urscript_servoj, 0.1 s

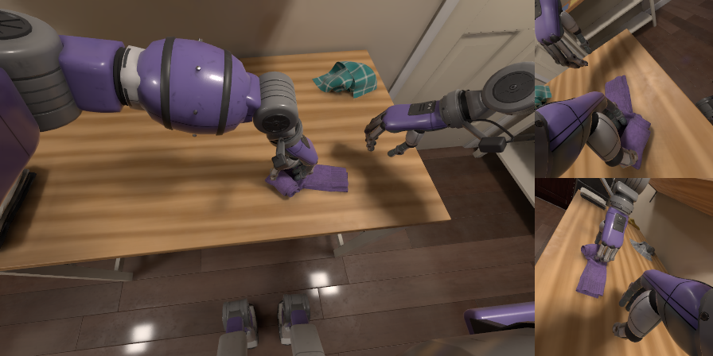R joints 123 83 -123 110 111 -36 -48, 412 -301 877, -1 0 -100, 53 84 0, 29, tips 15 25 124, 21 69 125, 4 69 125, -12 70 121. L joints 107 12 -108 100 75 -55 10, 384 -75 836, -4 34 -94, -13 93 34, 48, tips 15 -16 125, 21 -79 125, 4 -78 125, -12 -78 122. Torso joints 437. Base. Head -6 63. Camera 147 -6 1300, 45 -4 -89, -10 -100 0
servoj([2.1452, 1.4466, -2.1496, 1.9261, 1.9405, -0.6316, -0.8396]) # right
rq_move(177) # right
set_thumb([0.015, 0.025, 0.124]) # right
set_index([0.021, 0.069, 0.125]) # right
set_middle([0.004, 0.069, 0.125]) # right
set_ring([-0.012, 0.070, 0.121]) # right
servoj([1.8694, 0.2150, -1.8832, 1.7461, 1.3068, -0.9668, 0.1773]) # left
rq_move(128) # left
set_thumb([0.015, -0.016, 0.125]) # left
set_index([0.021, -0.079, 0.125]) # left
set_middle([0.004, -0.078, 0.125]) # left
set_ring([-0.012, -0.078, 0.122]) # left
set_torso([0.437])
set_base([0.000, 0.000, 0.0000])
set_head([-0.0980, 1.1000])

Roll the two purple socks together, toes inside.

set_middle([0.004, 0.070, 0.125]) # right
servoj([1.8641, 0.2195, -1.8792, 1.7479, 1.3017, -0.9549, 0.1760]) # left
rq_move(131) # left
set_index([0.021, -0.078, 0.125]) # left
set_middle([0.004, -0.079, 0.125]) # left
set_base([0.000, 0.000, -0.0001])
set_head([-0.0982, 1.0981])
